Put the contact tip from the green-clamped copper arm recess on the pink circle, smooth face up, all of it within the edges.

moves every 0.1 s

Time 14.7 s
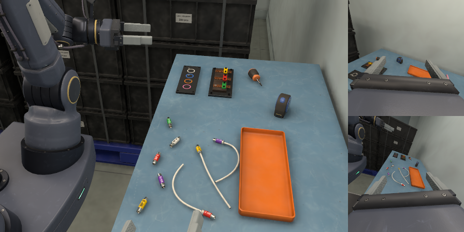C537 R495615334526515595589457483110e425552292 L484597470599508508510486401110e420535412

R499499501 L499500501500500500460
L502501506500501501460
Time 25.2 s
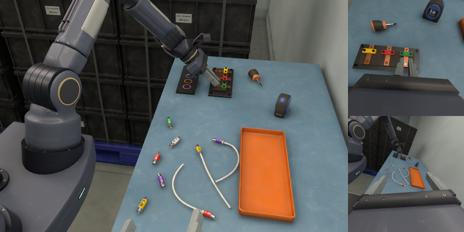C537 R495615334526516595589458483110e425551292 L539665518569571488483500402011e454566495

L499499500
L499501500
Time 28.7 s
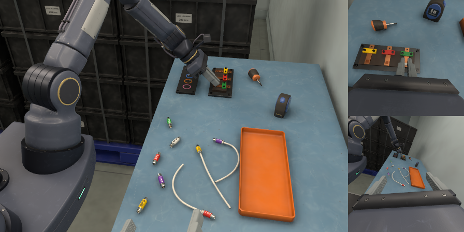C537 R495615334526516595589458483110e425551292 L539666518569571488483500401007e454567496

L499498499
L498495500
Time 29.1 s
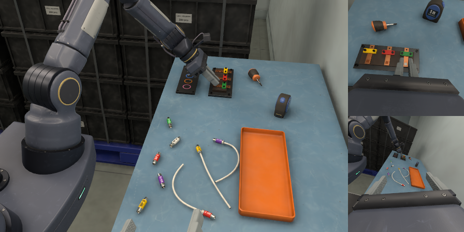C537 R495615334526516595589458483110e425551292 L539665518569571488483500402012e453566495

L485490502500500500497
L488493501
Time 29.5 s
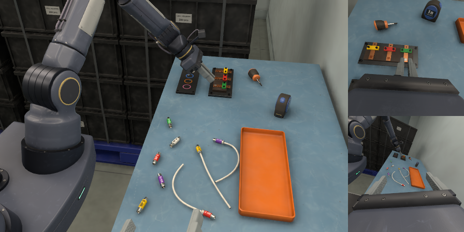C537 R495615334526516595589458483110e425551292 L534662518569571488483500402009e451563494

hold
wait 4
L498499500
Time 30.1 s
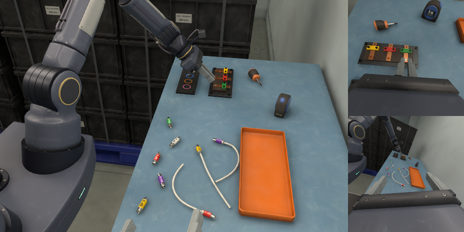C537 R495615334526516595589458483110e425551292 L535662518569571488483500402008e451563494

hold
hold
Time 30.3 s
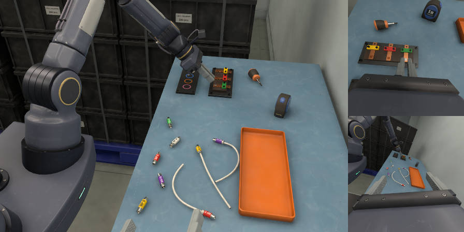C537 R495615334526516595589458483110e425551292 L534662519569571488483500402008e451563494

hold
L505500499500500500505
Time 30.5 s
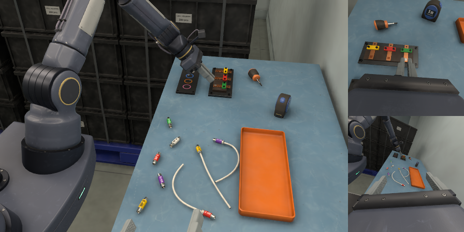C537 R495615334526516595589458483110e425551292 L534662519569571488483500401008e451563494

L511501497
L511505497
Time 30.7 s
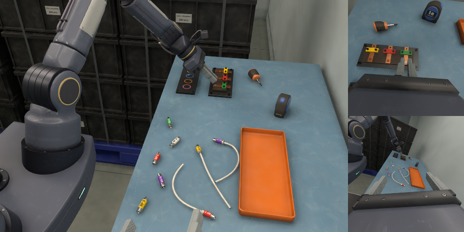C537 R495615334526516595589458483110e425551292 L537663518569571488483500402008e452564494

L508508497
L504508499
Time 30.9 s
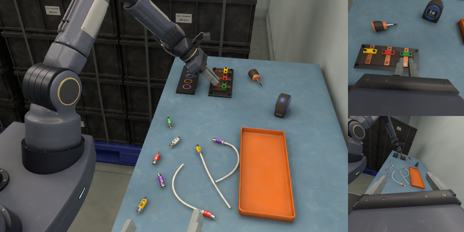C537 R495615334526516595589458483110e425551292 L539665518569571488483500402013e453565495

L501506499
hold
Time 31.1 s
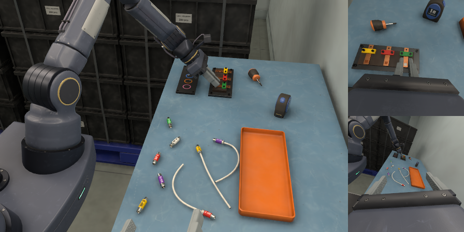C537 R495615334526516595589458483110e425551292 L539666518569571488483500402013e454567495

hold
L498501499500500500496
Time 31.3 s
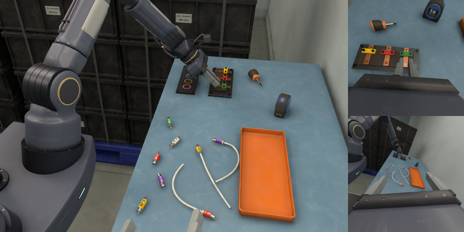C537 R495615334526516595589458483110e425551292 L539666518569571488483500402013e454567496

hold
hold
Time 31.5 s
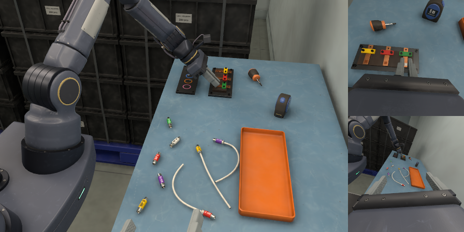C537 R495615334526516595589458483110e425551292 L539666517569571488482500402008e454567496

hold
L499501501500500500497
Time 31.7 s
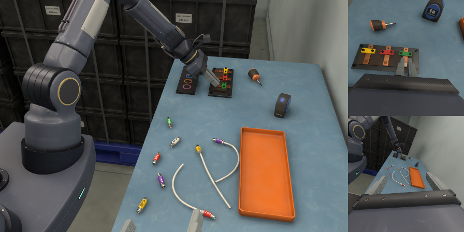C537 R495615334526516595589458483110e425551292 L539666517569571488483500402008e454567496

hold
hold
hold
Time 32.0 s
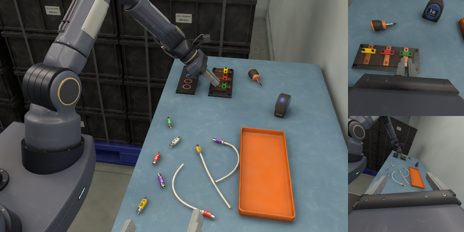C537 R495615334526516595589458483110e425551292 L539666518569571488482500402007e454567496

L499501500502500500500
L499501501504500500500
